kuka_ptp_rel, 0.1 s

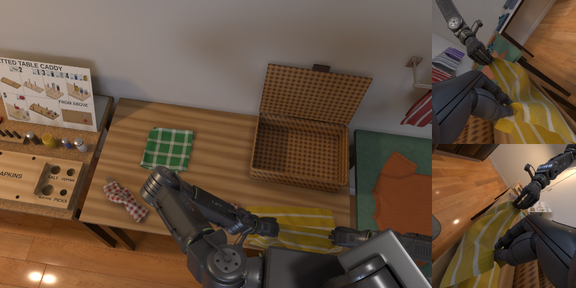R joints 53 64 -113 113 101 -7 -80, 296 -161 152, 21 15 -97, -4 99 15, 0, tips 13 32 105, 19 42 106, 4 41 105, -11 38 102, -23 39 92. L joints 66 44 -131 115 -26 -15 60, 292 68 150, 21 -15 -97, 2 99 -15, 0, tips 11 -31 105, 18 -42 106, 1 -42 106, -11 -38 103, -24 -40 92. Torso joints 940. Base. Camera -29 219 1420, 45 6 -89, 15 -99 1

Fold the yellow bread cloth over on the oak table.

R: PTP_REL {A1 -0.92, A2 -0.90, A3 2.05, A4 -1.60, A5 1.00, A6 -1.46, A7 -0.98}
L: PTP_REL {A1 -0.45, A2 -0.24, A3 0.65, A4 -1.44, A5 0.11, A6 0.53, A7 0.43}
